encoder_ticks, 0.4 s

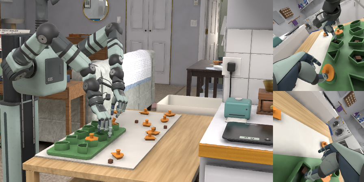R joints 130 14 25 102 43 5 16, 567 -228 826, -4 2 -100, 88 -46 -4, 47, tips 12 -1 105, 12 80 105, 5 36 62, -8 33 55. L joints 127 12 40 106 12 2 -16, 501 -34 854, -17 -25 -95, -89 46 4, 17, tips 13 -18 105, 13 -60 105, 5 -36 62, -9 -34 56. Torso joints 627. Base. Camera 1435 -1622 1305, -45 87 -18, 89 46 2
3526,2202,2337,3211,2533,2108,2232,47,12,-1,105,12,80,105,5,36,62,-8,33,55,3498,2179,2504,3259,2189,2069,1866,17,13,-18,105,13,-60,105,5,-36,62,-9,-34,56,627,0,0,2048

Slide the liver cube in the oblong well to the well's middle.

3521,2210,2334,3189,2523,2085,2211,48,13,-1,105,12,81,105,6,37,62,-8,33,55,3450,2239,2496,3233,2124,2020,1840,17,12,-18,105,12,-60,105,5,-36,62,-9,-34,56,627,0,0,2048
